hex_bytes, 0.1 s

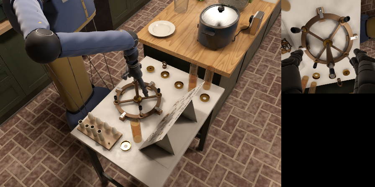R -97 1091 982, 2 100 9, -62 -5 78, 152, tips 0 -90 177, 15 90 179, -15 88 179. Base. Camera 1255, -5 77 64, 100 7 0

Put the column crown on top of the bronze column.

8008008008008008000008007EE7F9800800800800800800800800800
